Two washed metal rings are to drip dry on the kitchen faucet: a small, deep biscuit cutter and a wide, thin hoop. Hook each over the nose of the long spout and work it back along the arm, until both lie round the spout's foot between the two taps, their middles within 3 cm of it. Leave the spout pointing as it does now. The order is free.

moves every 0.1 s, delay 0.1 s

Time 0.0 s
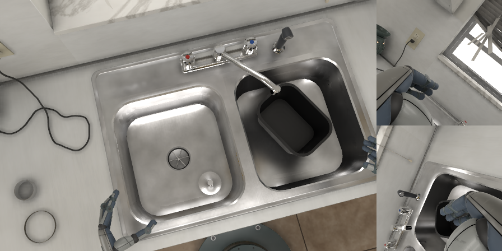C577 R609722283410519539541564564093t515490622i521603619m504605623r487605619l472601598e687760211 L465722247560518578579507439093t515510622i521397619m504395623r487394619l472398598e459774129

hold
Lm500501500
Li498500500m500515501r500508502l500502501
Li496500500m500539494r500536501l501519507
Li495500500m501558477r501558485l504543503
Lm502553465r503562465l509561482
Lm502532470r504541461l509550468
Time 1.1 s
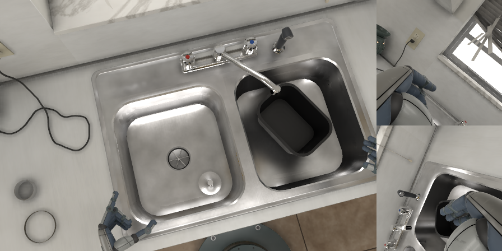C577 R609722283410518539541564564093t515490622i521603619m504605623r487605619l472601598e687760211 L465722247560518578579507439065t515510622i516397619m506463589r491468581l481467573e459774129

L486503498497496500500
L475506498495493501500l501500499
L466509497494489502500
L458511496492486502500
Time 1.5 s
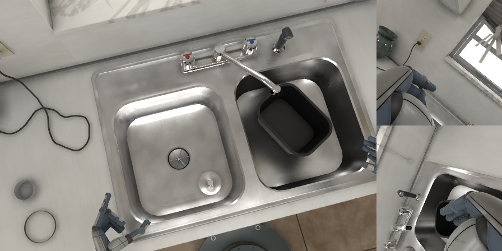C577 R609722283410518539541565564093t515490622i521603619m504605623r487605619l472601598e686760211 L461723246556520580581505442065t515510622i516397619m506463587r491469579l481468571e459774128

L455511496491485501500
L453513497491485501500
L452514497491485502500
L453515497490485502500
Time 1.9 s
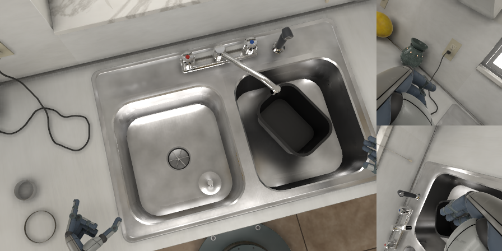C577 R609722283410518539541565564093t515490622i521603619m504605623r487605619l472601598e686760211 L439729245536533587592501462065t515510622i516397619m506464587r491469578l481467571e458770127

L454515498490484502500
L454517500491484502500
L454518501491484502500
L454520501490484502500
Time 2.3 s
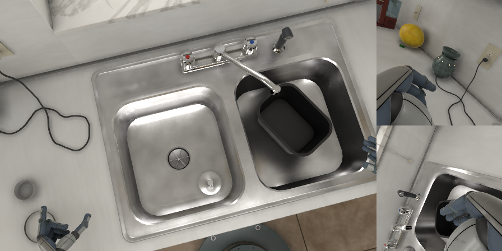C577 R609722283410518539541565564093t515490622i521603619m504605623r487605619l472601598e686760211 L418736244515546588599499484065t515510622i516397619m506464587r491469578l481467571e456765128

L455521502490484502500
L457523503491484502500
L459526505491484502500
L460529507491484502500
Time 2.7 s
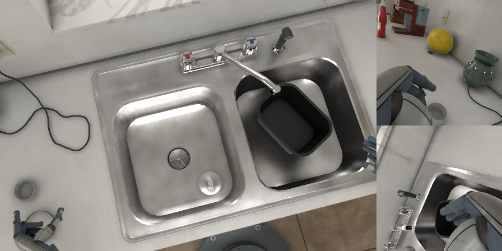C577 R609722283410518539541564564093t515490622i521603619m504605623r487605619l472601598e687760211 L397746244494558581600501507065t515510622i516397619m506464587r491469578l481467571e452758133

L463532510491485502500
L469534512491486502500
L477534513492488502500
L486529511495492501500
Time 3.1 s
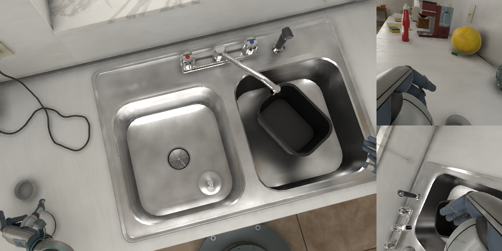C577 R609722283410519539541564564093t515490622i521603619m504605623r487605619l472601598e687760211 L380759247476568569596506528065t515510622i516397619m506464587r491469578l481467571e448750142

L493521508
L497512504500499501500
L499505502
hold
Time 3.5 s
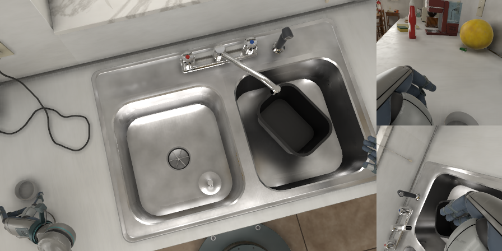C577 R609722283410519539541565564093t515490622i521603619m504605623r487605619l472601598e687760211 L376769251470571564593508535065t515510622i516397619m506464587r491469578l481467571e447747148

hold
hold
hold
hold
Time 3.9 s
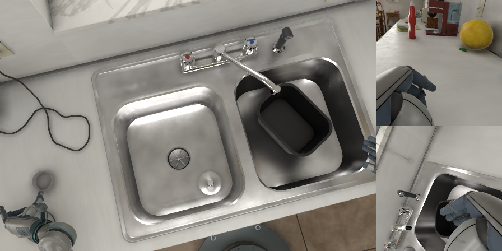C577 R609722283410519539541565564093t515490622i521603619m504605623r487605619l472601598e687760211 L376769251470571564593508535065t515510622i516397619m506464587r491469578l481467571e447747148

hold
L509500505
L518500510
L527500515
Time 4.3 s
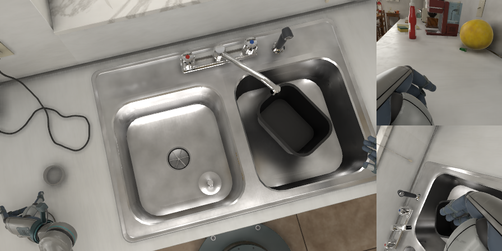C577 R609721283410519539541564564093t515490622i521603619m504605623r487605619l472601598e687760211 L377770252470571564593508535065t515510622i516397619m506464587r491469578l481467571e447747148

L531500517
L527500515
L518500510
L509500506
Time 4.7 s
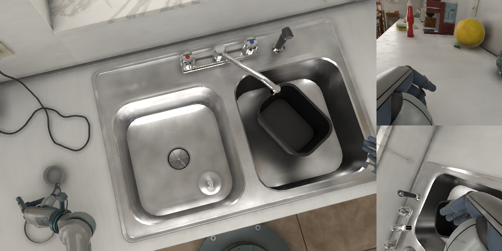C577 R609722283410518539541565564093t515490622i521603619m504605623r487605619l472601598e686760211 L389769258469570564593508535065t515510622i516397619m506464587r491469578l481467571e446745151

hold
hold
hold
L506500503
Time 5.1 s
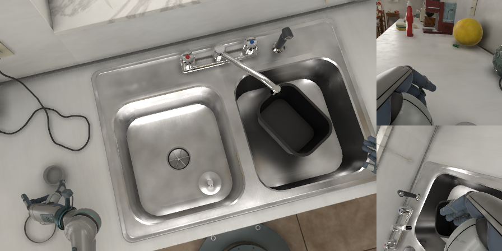C577 R609722283410519539541564564093t515490622i521603619m504605623r487605619l472601598e687760211 L391769260470571564593508535065t515510622i516397619m506464587r491469578l481467571e446744152

L511500506
L513500508
L511500507
L506500503
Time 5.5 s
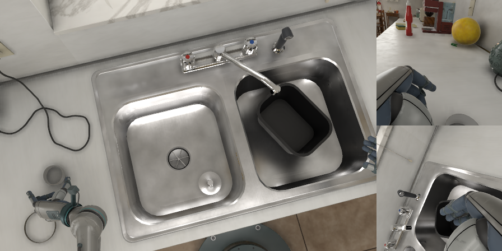C577 R609722283410518539541565564093t515490622i521603619m504605623r487605619l472601598e687760211 L395770262470571564593508535065t515510622i516397619m506464587r491469578l481467571e446743154

hold
L500500500
hold
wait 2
L499502506500499500500t500489500i499510503
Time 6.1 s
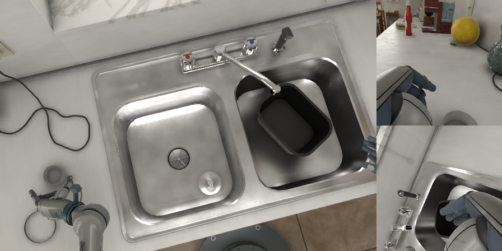C577 R609722283410518539541565564093t515490622i521603619m504605623r487605619l472601598e687760211 L396770263470571564593508535065t515510622i516397619m506464587r491469578l481467571e446743154

L498506511500497500500t500495501i500504501m500501499r500500499l501500499
L498510514500496500500t500496500i500503501m501500500l501500500
L498513513500497500500t500497500i500504501m501500500
L498513510500498500500t500498499m500500501
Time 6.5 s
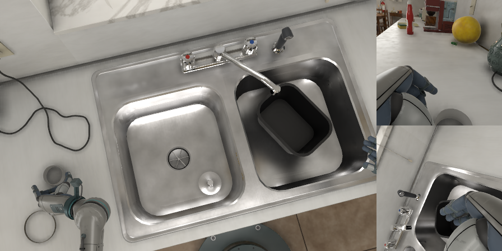C577 R609722283410519539541565564093t515490622i521603619m504605623r487605619l472601598e687760211 L396772267468571563592508538056t515504623i515402620m506464586r491469578l482468570e446741160

L498512506500498500500t500497500
L499510504t500499500i500501500m499500500
L499509503t500494500i500506501m500500498r500500499l501500499
Lt500498500i500499500m500500499r500501500l501500500
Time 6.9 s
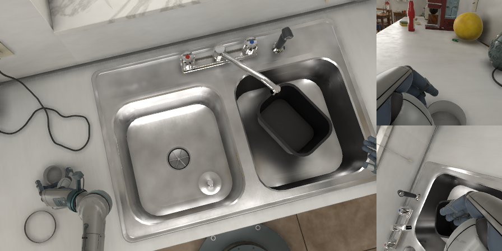C577 R609722283410519539541564564093t515490622i521603619m504605623r487605619l472601598e687760211 L395777270466571562591508541051t515501622i515406621m506464587r491469578l482468570e446740165

Lt500497500i500503500r500500499
Lt500501500i500497500m500500501r500500501l500500501
Lt500489500i500509501r500499500
Li500512502
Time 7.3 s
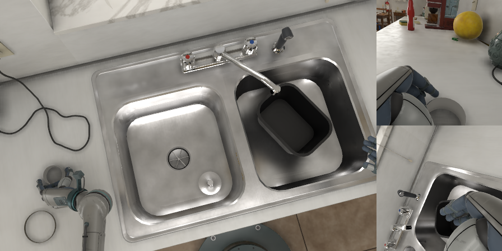C577 R609722283410519539541564564093t515490622i521603619m504605623r487605619l472601598e687760211 L395778270466571562591508541047t515498622i515409622m506464586r491469578l482468570e446740165

Lt500489500i500508501
Lt500493500i500507501
Lt500504500i500504500r500501499l501500500
Lt500500499i500510500m500501497r500501496l501500497
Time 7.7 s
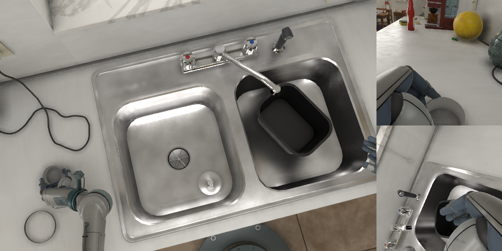C577 R609722283410518539541565564093t515490622i521603619m504605623r487605619l472601598e687760211 L395778270466571562591508541032t515487622i515417623m506464587r491468578l482468571e446740165

Lt500496499i500512499m500502496l502501496
Lt500492499i500511499m500502496r500501496
Lt501488499i501512499m500502496r500501496l502500496
Lm500502496r500501496l502501496
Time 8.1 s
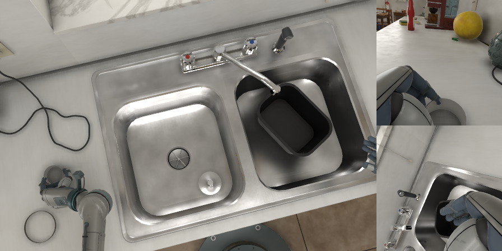C577 R609722283410518539541565564093t515490622i521603619m504605623r487605619l472601598e687760211 L395778270466571562591508541029t515489622i515424623m506466583r492469575l483469567e446740165

Lt500489499m500502496r500501496
Lt499491499i501511499m500501496r500501496l501501496
Lt499494499i501509500m500501496r500501496
L500501501499500502500t499496499i500507500r500501496l500499499
L500502502498500506500t499497499i500506500m500499499r500500498l500499502
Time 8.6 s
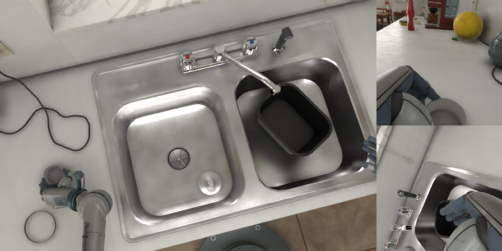C577 R609722283410518539541565564093t515490622i521603619m504605623r487605619l472601598e687760211 L395778270466571562591508541029t516489623i515423623m506468578r492471570l484470561e446740165

L500503503497500507500t499493499i501511499m500499501r500499500
L500504503497500507500t499489498i502515498m500499499r500500498l500500501
L500499502497500505500t498489498m500500497r500500496l501500498
L500491501m500501496l501500497
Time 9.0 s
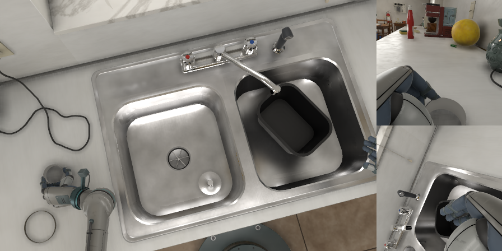C577 R609721283410518539541564564093t515490622i521603619m504605623r487605619l472601598e686760211 L395778271461570560590516540029t516489622i515423623m506467577r492470570l483469562e446739167

L502480502t498491498i501510499m500501496r500501496l501500497
L506469503t500493499i500509500r500500497
L509469503t500494499i500508500m500499500l500500501
L510477503t500496499i500508500m500499502r499499500l500500503
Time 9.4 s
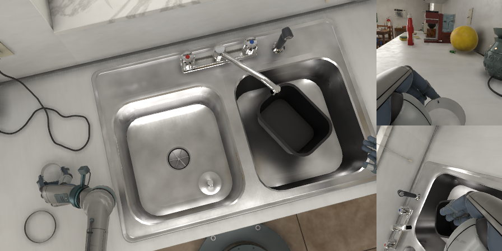C577 R609722283410519539541564564093t515490622i521603619m504605623r487605619l472601598e687760211 L396771272459570559590520540028t514488622i515422623m507468572r492471566l483469558e447737167

L507488503t501494499i501512499m500499504r499499502l500500504
Lt501490499i502515499m500500501r499500500l501500502e500501501
L500499500t501489498m500500498r500500497l501500499
Lt500490498i501512499m500500496
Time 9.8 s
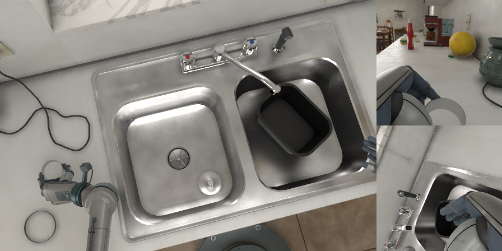C577 R609722283410519539541565564093t515490622i521603619m504605623r487605619l472601598e687760211 L399764273458570559590520540029t515489623i515423623m507467575r492470568l483469560e447735168

Lt500493498i500509499m500500498
L505498501500501501500t500495499i500507499m500500502r499500500l501500502
L512496503500503503500t500497499i500506500m500500505r499500503l501499504
L524493506500506506500t500496499i501508500m500499505l501499505
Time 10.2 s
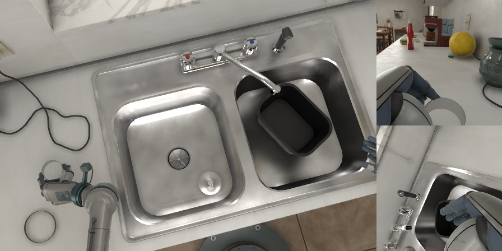C577 R609721283410519539541564564093t515490622i521603619m504605623r487605619l472601598e687760211 L399764273458569559590520539029t515488622i515422623m507467572r492471565l483470558e447736168

L536491508500508509500i501508500m500499504r500500503
L544492510499510511500t500493499i501512499
L549493511499511512500t500490499i501515499m500500498r500500497l501500499
L552494511499512512500t500489498m500501496r500501496l501500497e501497505
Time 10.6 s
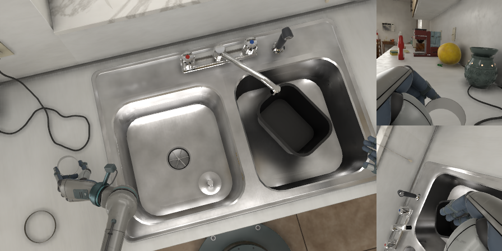C577 R609721283410518539541564564093t515490622i521603619m504605623r487605619l472601598e687760211 L414760276457564563590532529029t515489622i515422623m507466577r492471570l483469562e447734167

L552495511499512512500i501513499e502496509
L552496512499512513500t500492498i501510499m500501496r500500496l501500498e503493512
L552496512499512513500t500494499i501508499m500500499l501500500e504491515
L553497511499512512500t500496499i501507500m500500502r500499500l501500502
